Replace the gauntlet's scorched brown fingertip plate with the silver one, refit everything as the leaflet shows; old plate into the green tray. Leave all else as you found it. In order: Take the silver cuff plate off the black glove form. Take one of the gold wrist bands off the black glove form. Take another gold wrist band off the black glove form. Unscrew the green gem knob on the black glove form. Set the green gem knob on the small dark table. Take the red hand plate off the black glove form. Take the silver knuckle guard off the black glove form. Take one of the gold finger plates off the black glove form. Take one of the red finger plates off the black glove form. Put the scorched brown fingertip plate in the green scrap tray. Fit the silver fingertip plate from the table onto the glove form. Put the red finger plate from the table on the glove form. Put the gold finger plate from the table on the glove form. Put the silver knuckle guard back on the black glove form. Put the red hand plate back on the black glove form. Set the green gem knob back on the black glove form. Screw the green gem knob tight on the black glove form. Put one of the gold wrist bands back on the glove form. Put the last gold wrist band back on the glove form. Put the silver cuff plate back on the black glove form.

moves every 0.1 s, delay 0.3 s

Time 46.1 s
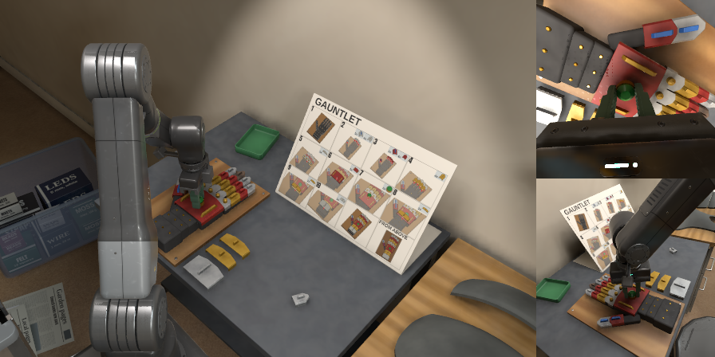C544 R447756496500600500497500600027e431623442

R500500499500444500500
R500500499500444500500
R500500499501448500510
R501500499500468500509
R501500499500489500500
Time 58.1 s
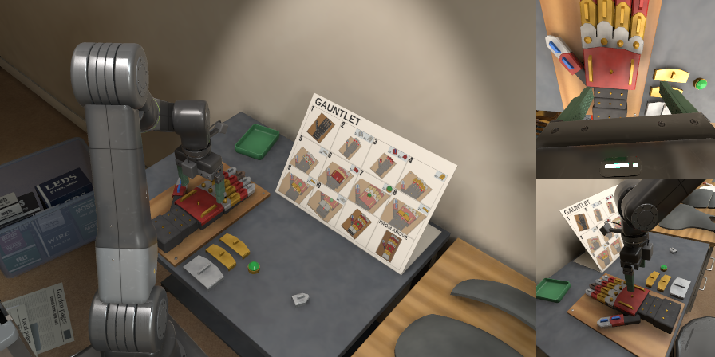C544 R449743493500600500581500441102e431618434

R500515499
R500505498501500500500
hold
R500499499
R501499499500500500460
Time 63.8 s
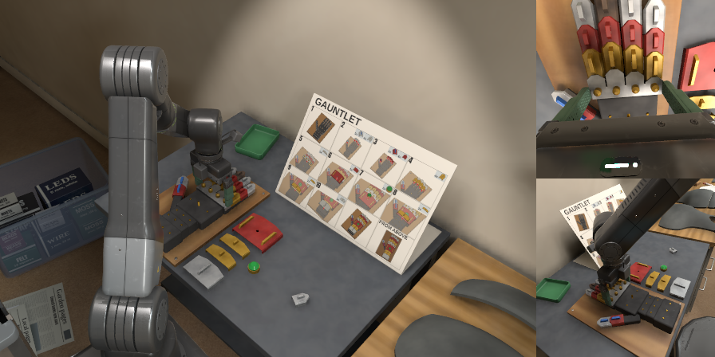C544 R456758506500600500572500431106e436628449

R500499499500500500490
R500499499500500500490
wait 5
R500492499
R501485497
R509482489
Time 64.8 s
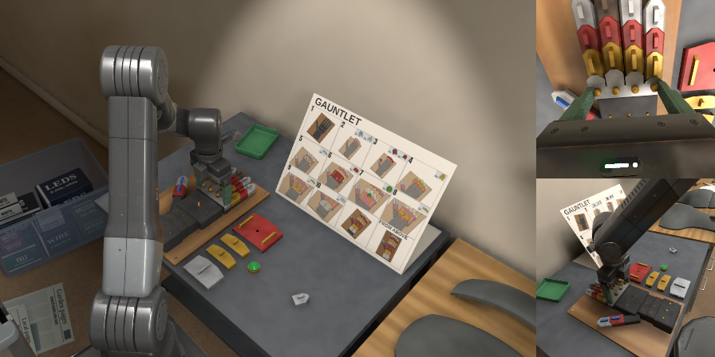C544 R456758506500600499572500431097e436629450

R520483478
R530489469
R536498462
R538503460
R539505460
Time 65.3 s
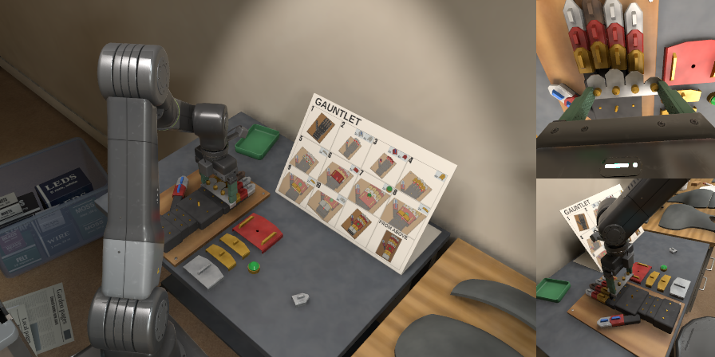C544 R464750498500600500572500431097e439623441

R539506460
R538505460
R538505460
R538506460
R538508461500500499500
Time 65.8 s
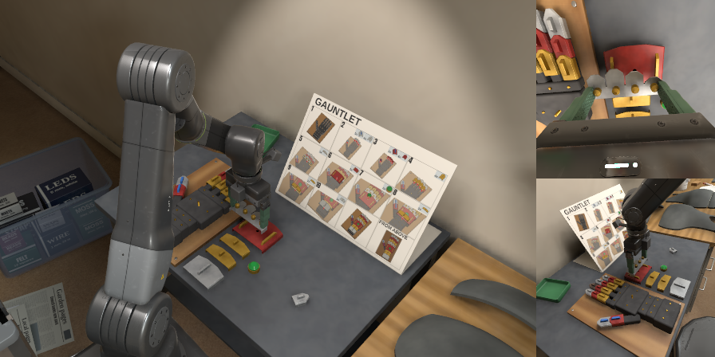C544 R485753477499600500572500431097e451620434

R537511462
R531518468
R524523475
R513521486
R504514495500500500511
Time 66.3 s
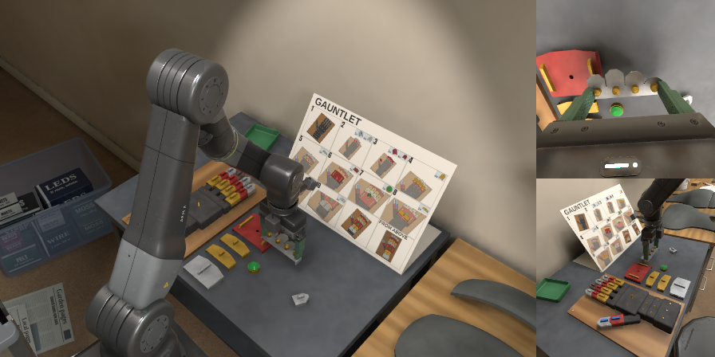C544 R504759457500600500572501431097e464622429

hold
R499501499
hold
hold
hold
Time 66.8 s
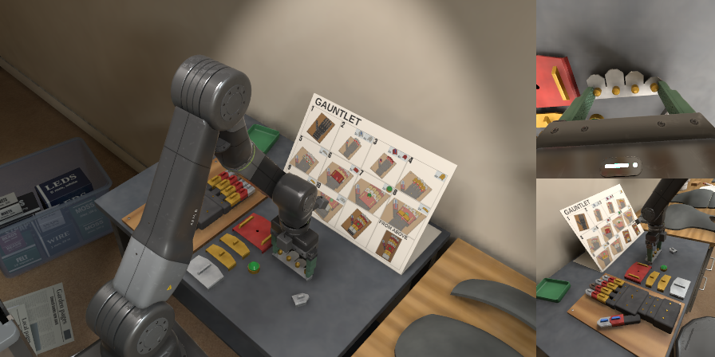C544 R508766454500600500572500431097e470625432

hold
hold
hold
hold
R499486500
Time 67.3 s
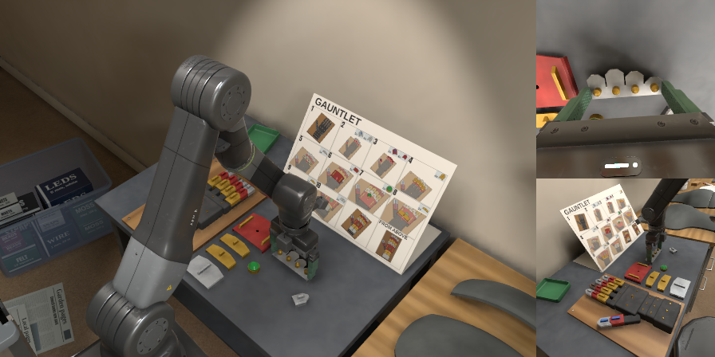C544 R508766454500600500572500431108e470625432

R497473503500500499460
R490466513500500499460
R482467524500500500460
R475474533500500500460
R470483539500500500460
R468489542500500501460
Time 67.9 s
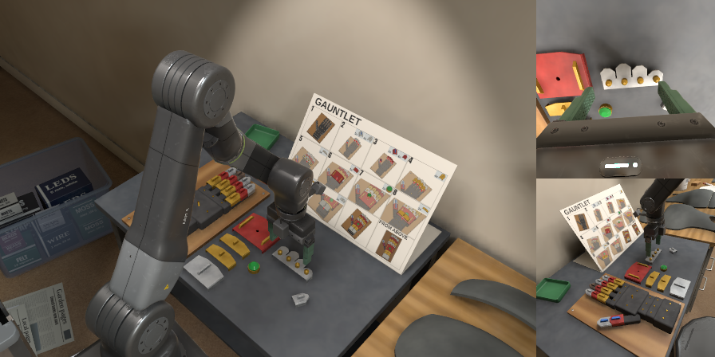C544 R505755458501600500572500431087e464620427

R468492543500500501460
R468493543500500500463
R468493542
R468493542
R468493542
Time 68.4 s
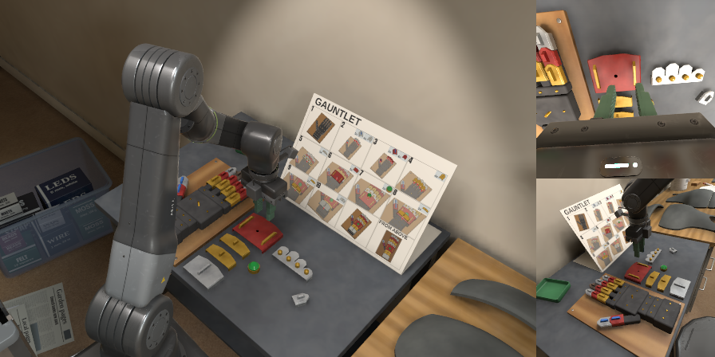C544 R487747482501600499572499431014e450619432

R468493543
R469496542
R471506539
R474517535
R482528524
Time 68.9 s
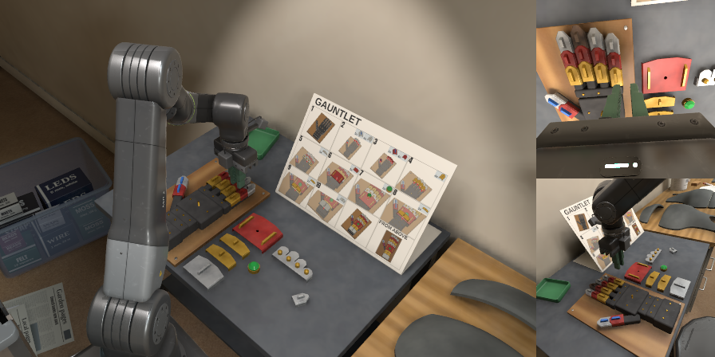C544 R470743506501600499572499431014e441624442

R490533512
R497526503
R499515500
hold
R500501498
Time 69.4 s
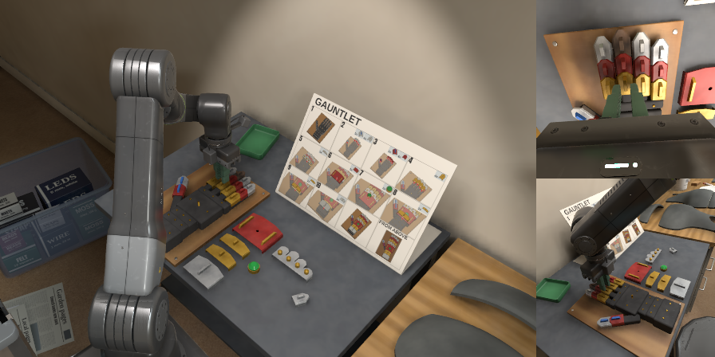C544 R461757517501600499572499431014e438633455

hold
R500499499500500500486
hold
hold
hold
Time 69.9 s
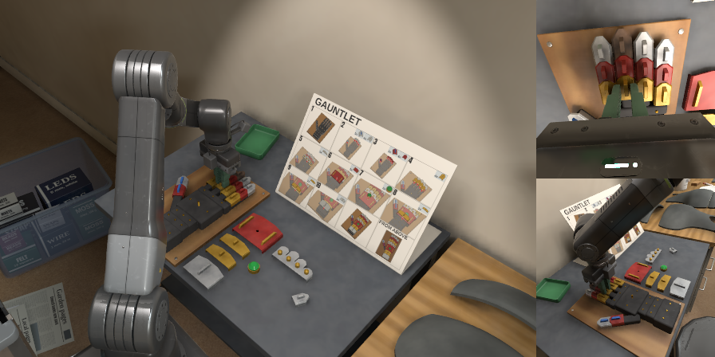C544 R461759517501600499572499431014e438634456

hold
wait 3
R499494500
R500487499
R504478497
R512475493
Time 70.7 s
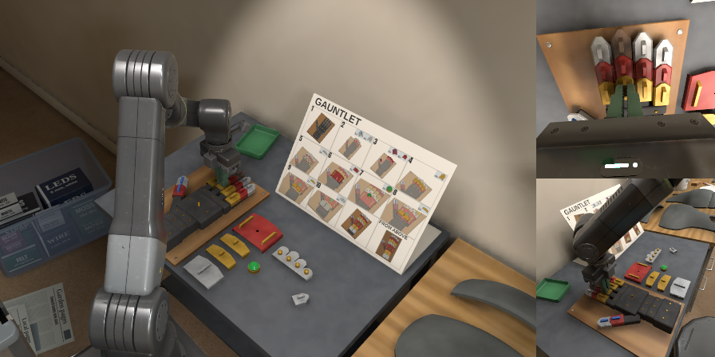C544 R461758517501600499572499431005e438634456

R525482486
R537493481
R542503479
R541509478500500500500
R539517479
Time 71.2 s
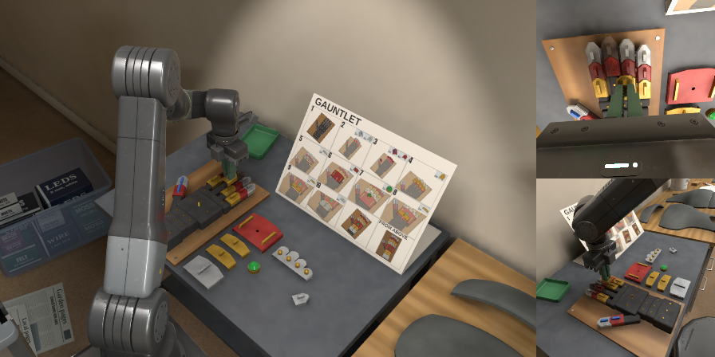C544 R469749513500600500572499431005e441629450

R536523481
R526527487
R515528491
R506520495
R501511498501500500510
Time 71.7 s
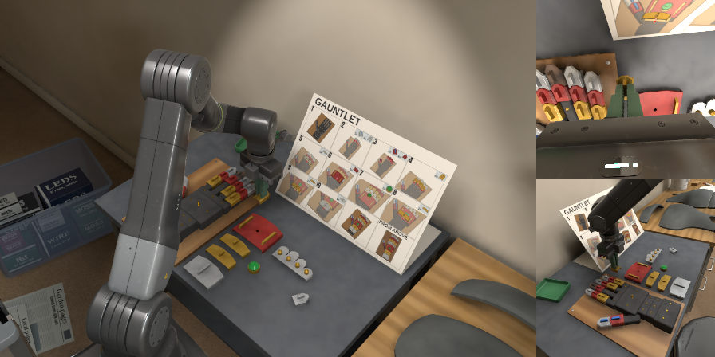C544 R491760503500600499572500431005e455633451

R499504499501500500509
hold
hold
hold
hold
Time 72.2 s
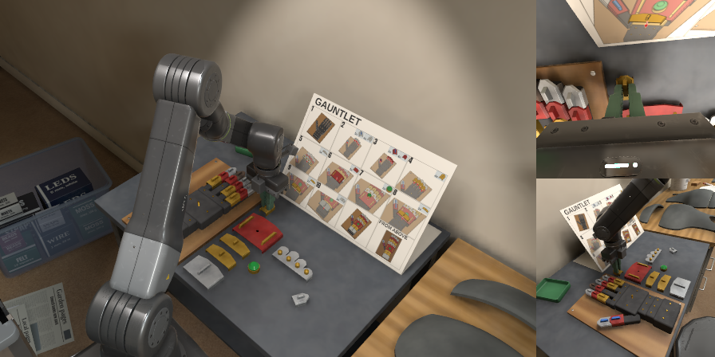C544 R492766502500600500572500431014e457636454

R499486500
R495473503
R485465512
R474465521
R466470527
R462478530
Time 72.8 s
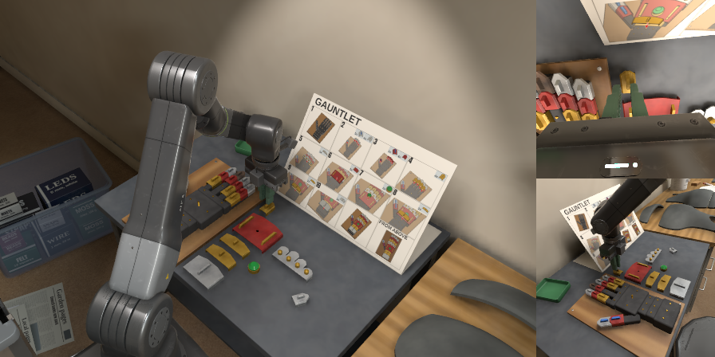C544 R490757504500600500572500431014e454632450

R462490530
R466504527
R477520519
R487530509
R495526502
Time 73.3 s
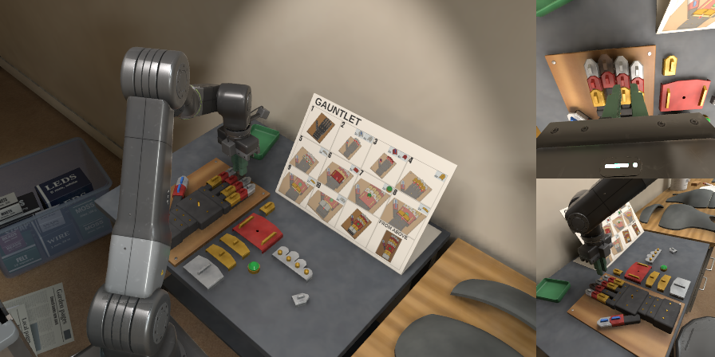C544 R470749520500600500572500431014e442632453

R499515500
R500505499
R500501499500500500500
hold
R500499499500500500486
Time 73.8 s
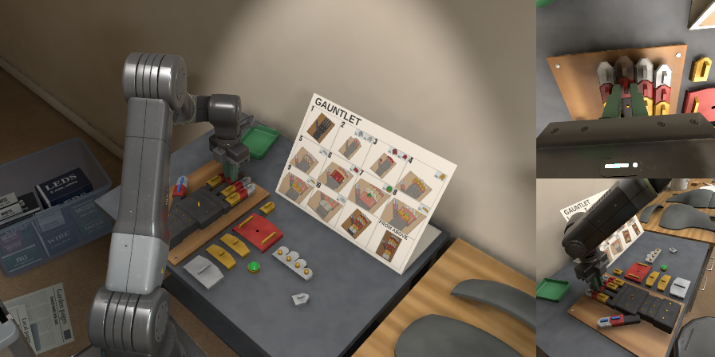C544 R467759523500600500572500431014e442638459

hold
hold
hold
hold
hold
R499493499
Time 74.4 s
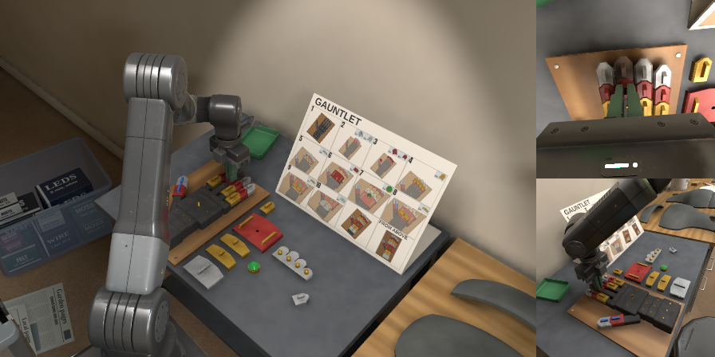C544 R467759523500600499572499431005e442638459

R500486499
R503476496
R508471491
R519476483
R529486475
R534496470
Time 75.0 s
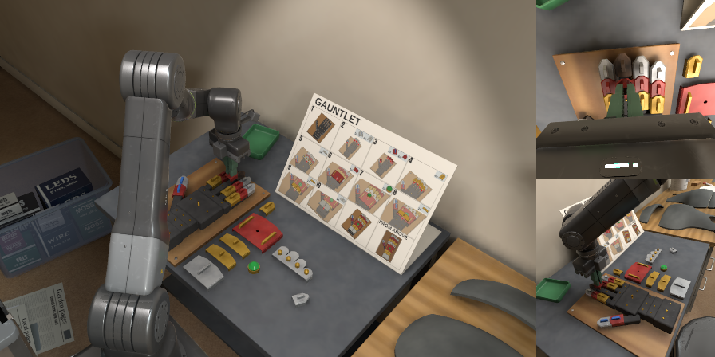C544 R468751521500600500572500431005e442633455

R536504468
R536509468
R536513468
R534517469
R531522472
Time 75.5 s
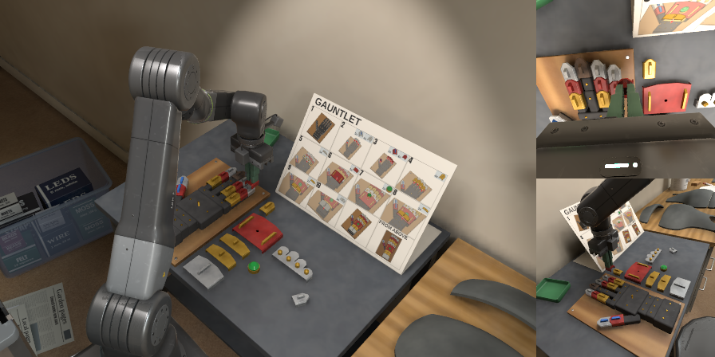C544 R486750507500600500572500431005e451629447

R522527479
R514528487
R506521494
R502512498500500500510
R499504499500500500509
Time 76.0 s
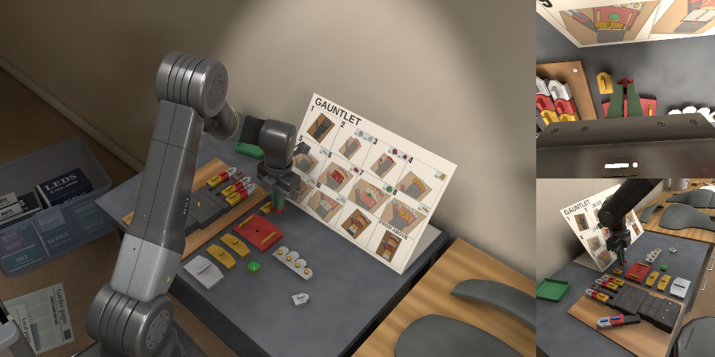C544 R501763494500600500572500431005e461633449

hold
hold
R500500499
hold
R500499499
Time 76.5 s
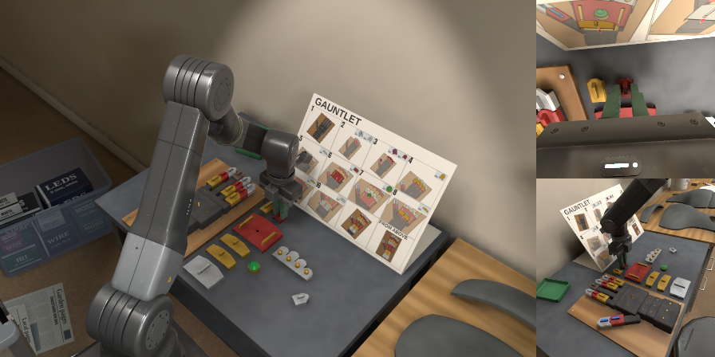C544 R501766494500600499572500431014e462635450

hold
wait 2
R499486500
R496473503
R488465513
R479465523
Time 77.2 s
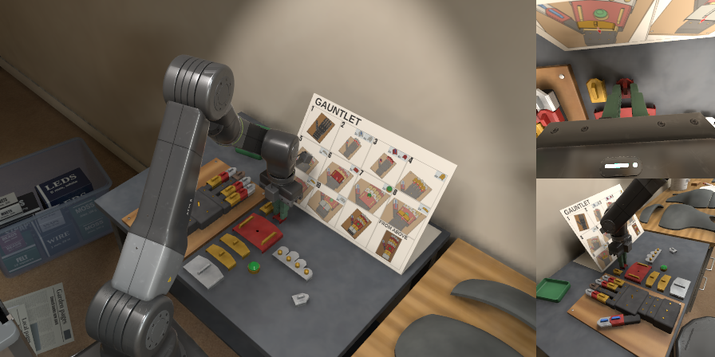C544 R501766494500600499572500431014e462634449

R471472532
R467480537
R465487540
R465491540
R467501537501500500500
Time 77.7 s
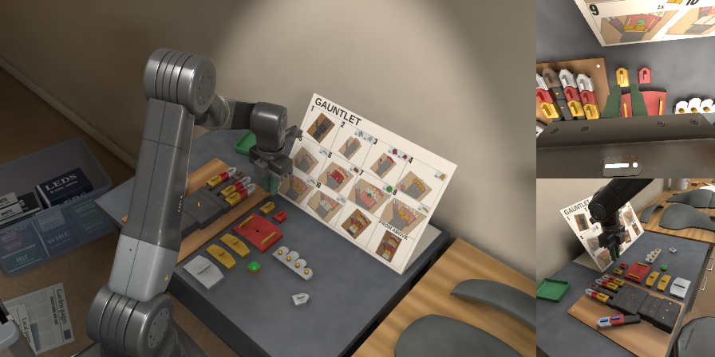C544 R491749506500600500572500431014e452630448

R471513533
R480525523
R488532512
R496526504
R499515500
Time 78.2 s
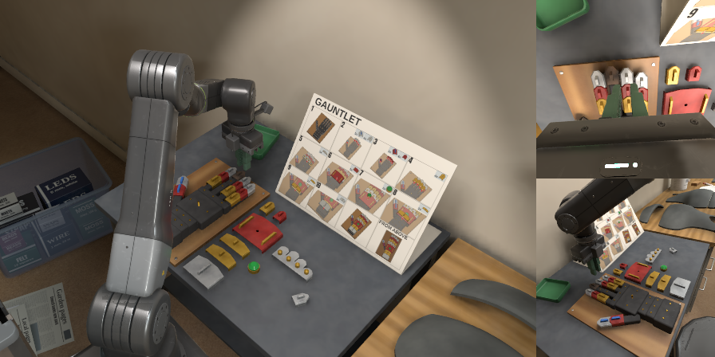C544 R474750526500600500572499431014e444638459

R500506499
hold
hold
R500499499500500500486
hold
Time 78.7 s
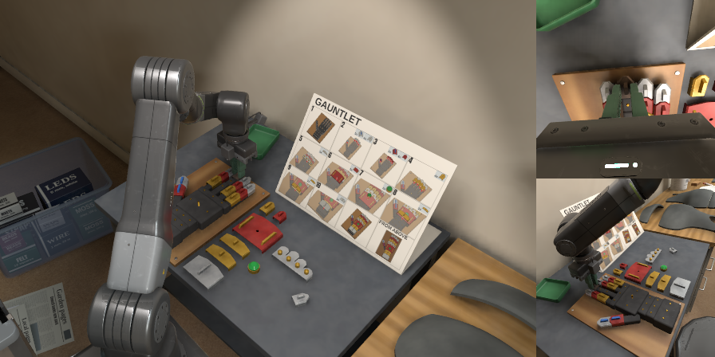C544 R472761528500600500572500431014e444642463

hold
hold
R499499499
hold
hold
hold
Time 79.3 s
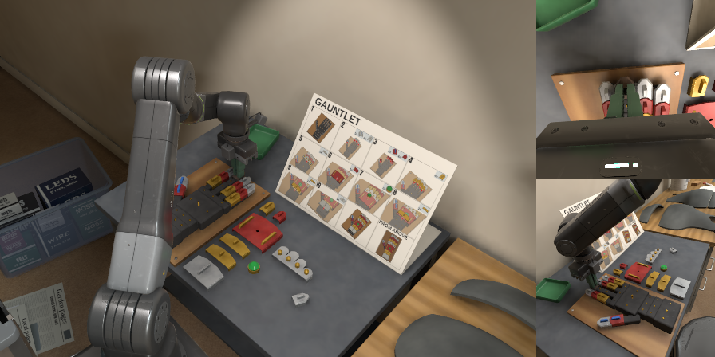C544 R472761528500600500572500431005e444642463

R499493499
R500487499
R504478499
R509476500
R517483503
R524495509
R522504523
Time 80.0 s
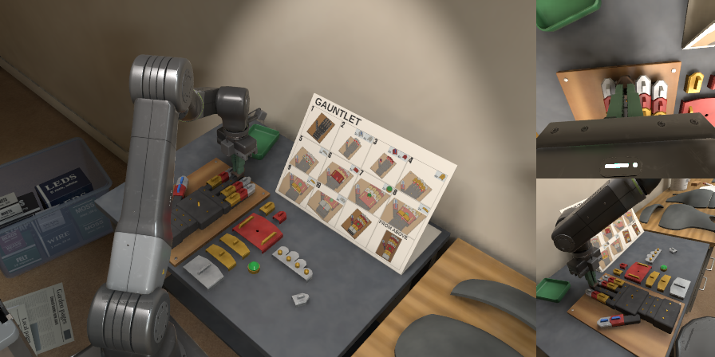C544 R473754528500600500572500431005e445639460

R516506537
R509507544
R506506545
R504506545
R504508542
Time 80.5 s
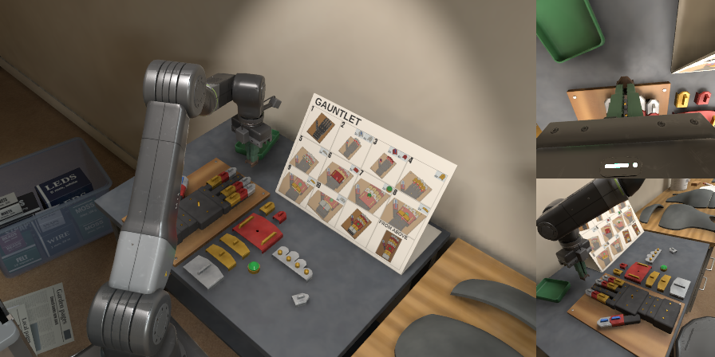C544 R483754541500600499572499431005e450651469

R503509532
R502507520
R501503509
hold
hold
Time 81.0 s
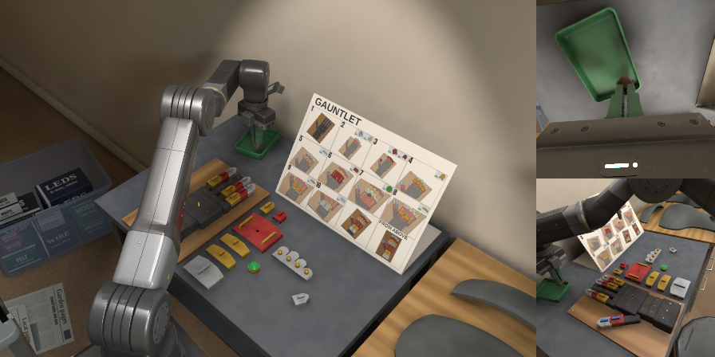C544 R485758562500600499572499431005e451673481

hold
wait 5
R499502500
R499506501
R499509500
R500510499
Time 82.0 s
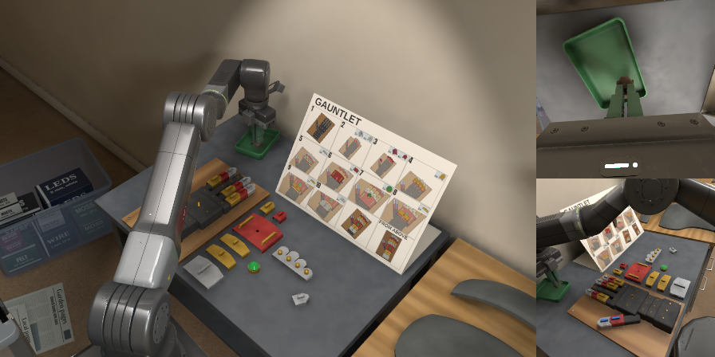C544 R485759564500600500572500431005e451675481

R500508499
R500505499
R500502499
R500502498500500499510
R500501498500500499509
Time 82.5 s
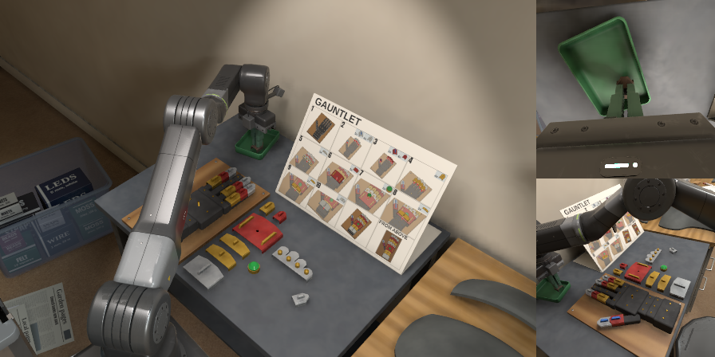C544 R485764564500600500572500431005e451678482

hold
hold
hold
hold
hold
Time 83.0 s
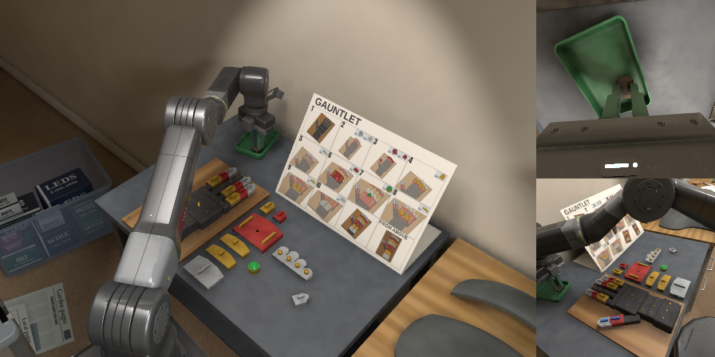C544 R485765564501600500572499431015e451678482

hold
R500487498
R500474494500501500506
R501469481500503500500
R502473467500505500500
R503481456500505500500
R504491450500505501500
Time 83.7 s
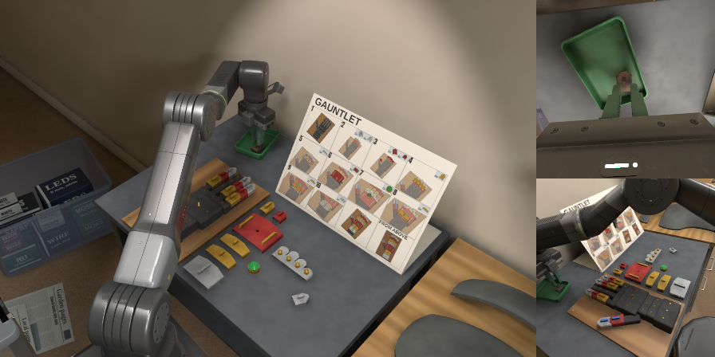C544 R485757561501600499571499429015e451670479

R504499447500505501500
R504502446500506500500
R504502446500506500500
R504502446500505500500
R505502446499505500500
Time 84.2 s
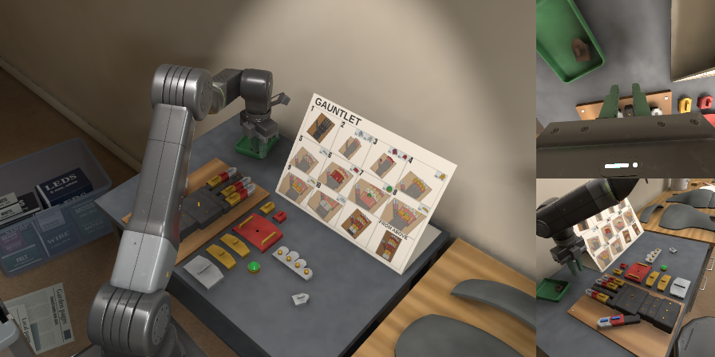C544 R487753535500600500563500423020e452645464

R507502447499505500500
R509502448500505500500
R510502447500505500500
R511502447499506500500
R512502448499506500500
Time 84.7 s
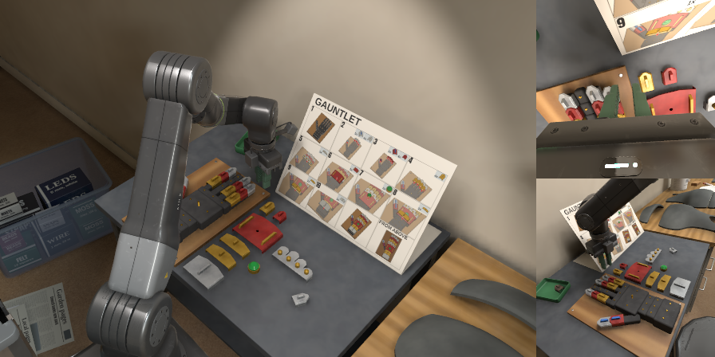C544 R491754507500600500556500417020e454632450

R513503448500505500500
R514503448500505500500
R514502448500505500500
R514502448500505500500
R513502448499505500500
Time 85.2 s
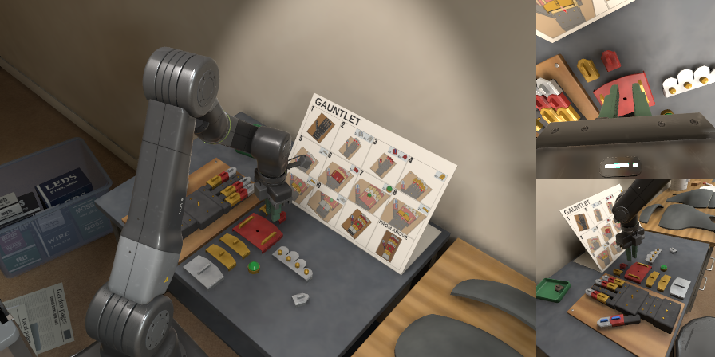C544 R498756479500600500547500412020e458624437

R513503449499506500500
R513503449500506499500
R514503448500505499500
R513503449500505500500
R512505452499505500500
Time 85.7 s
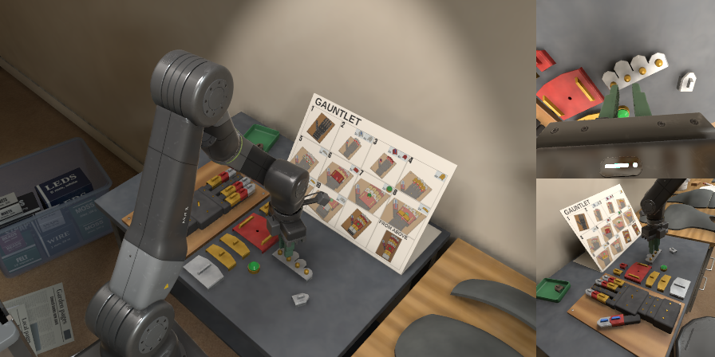C544 R505758451500600500537500407020e465620425

R510506462499504500500
R506506475499503500500
R503504488
hold
hold
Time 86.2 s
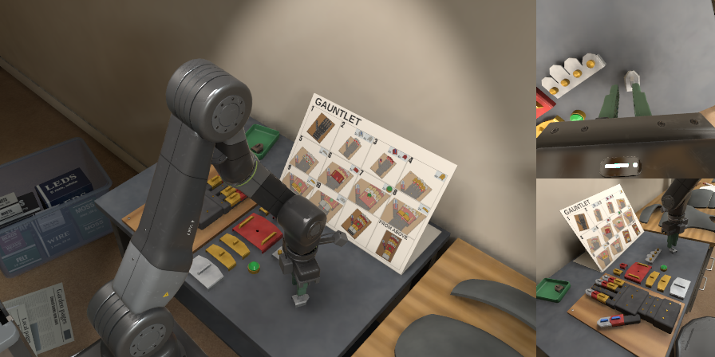C544 R511761429500600500530500405020e472619417

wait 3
R499500500
hold
hold
R499500499
hold
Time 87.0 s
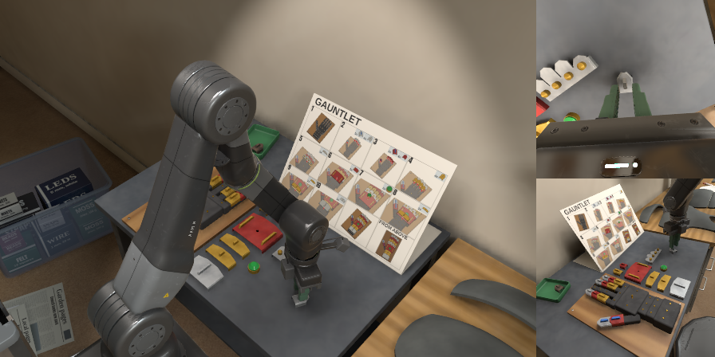C544 R511761428500600500530500405020e472620417

hold
R500504500501499500500
R500508500
R500508500500499499500
R499506500500499499500
R499505500
R499503499
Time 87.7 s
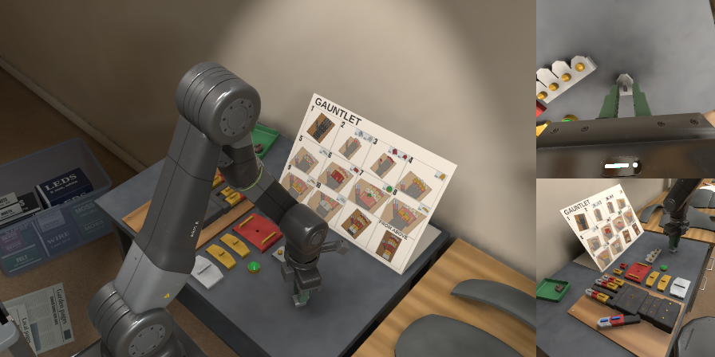C544 R512764428500600500531500405020e475621419

R499501499
hold
R499500500500500500480
hold
hold
R500499499
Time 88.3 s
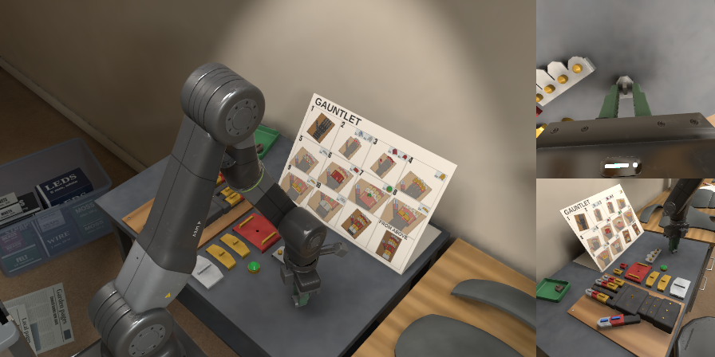C544 R511766428500600500531500405020e476622420

hold
hold
hold
hold
R498494502500499500500
R496488507500498500500
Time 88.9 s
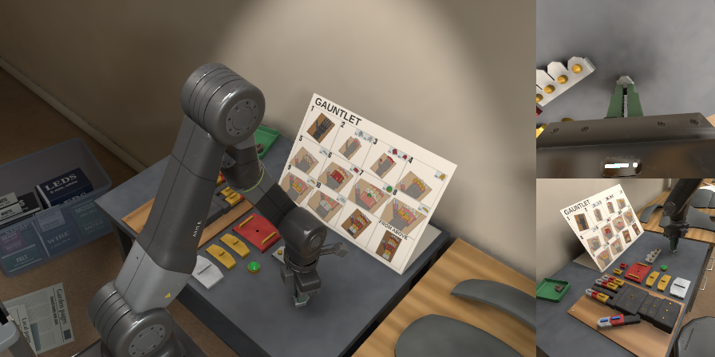C544 R511766428500600500531500405005e476622420

R491485521500497500500
R485485536500495500500
R481487545500494500500
R480491548501493500500
R480492550501493500500
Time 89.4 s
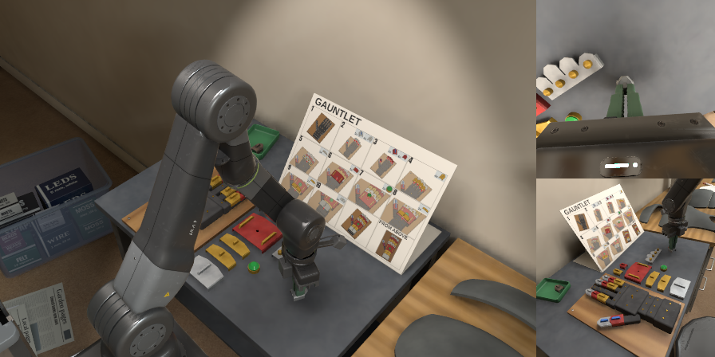C544 R509761435501600500535500406005e469619421

R480493550500493501500
R480493550500493501500
R480493549501493500500
R480493549501493500500
R480493549501493500500
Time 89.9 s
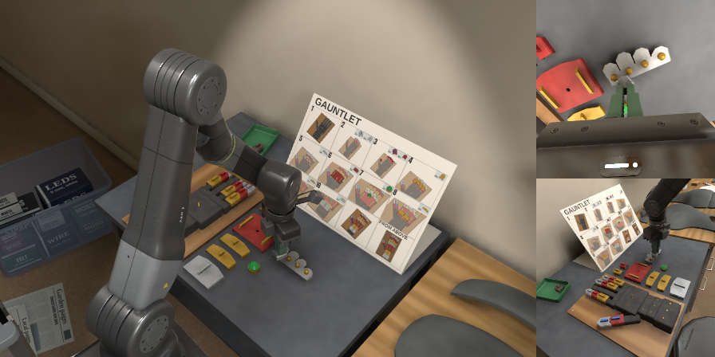C544 R498756461500600500547499412005e459620430

R480493549501494500500
R480492549501494500500
R480492549500493501500
R480492549500493501500
R480493549501493500500
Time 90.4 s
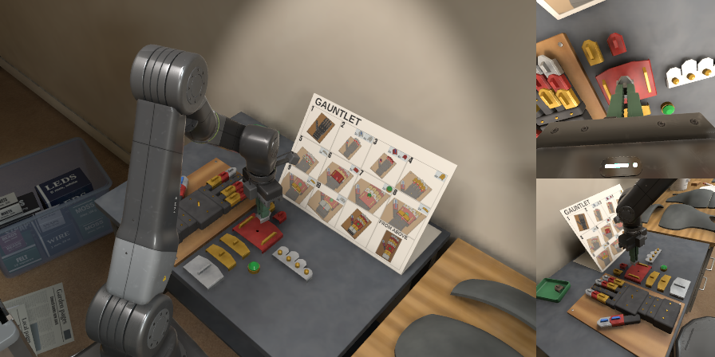C544 R487753489501600501557500418005e451624440

R480494549501493500500
R480499548501494500500
R482505544500494500500
R488512531500495500500
R493516516501496500500
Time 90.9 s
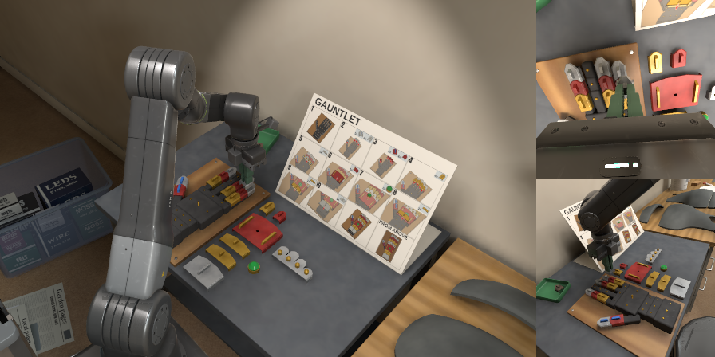C544 R477749516501600500568500426005e445632453

R498511505
hold
R500499499
hold
hold
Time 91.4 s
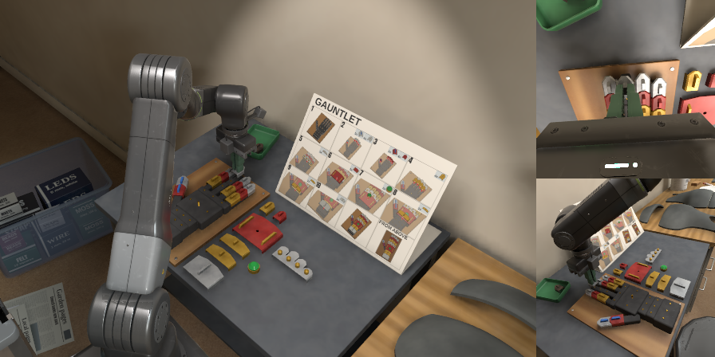C544 R472756528501600501572500431005e444639460

hold
R500498498
R501498498
hold
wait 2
R500503498
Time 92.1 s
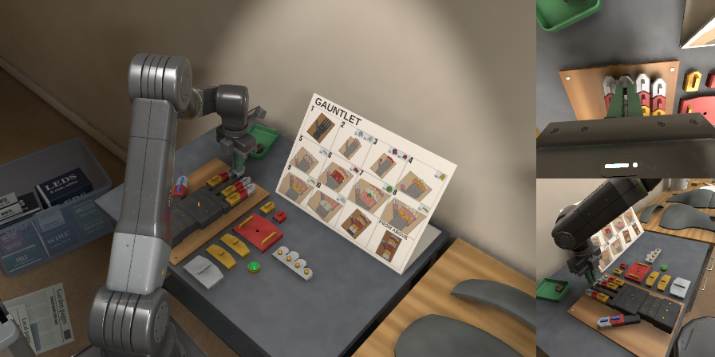C544 R472755528501600501572500431005e444639460

R500507498
R500509499500500501500
R499508499
R500507499
R500506498
R500506499
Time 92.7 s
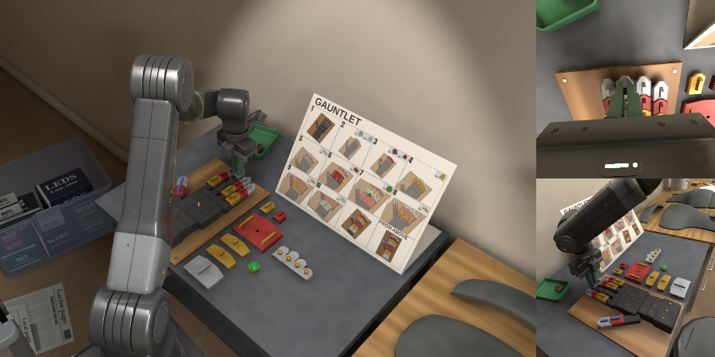C544 R472759528500600501572501431005e444641462

R500507499
R500509499
R500511499
hold
hold
